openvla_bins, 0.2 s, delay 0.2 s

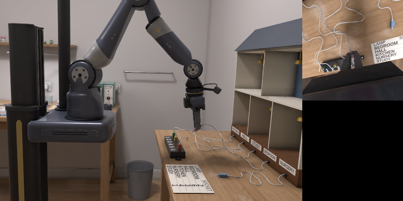R 181 98 1086, 10 98 19, 5 19 -98, 12. Base. Camera 1158, 3 -99 -14

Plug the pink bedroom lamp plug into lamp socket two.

114 123 154 127 132 100 0 128 128 128
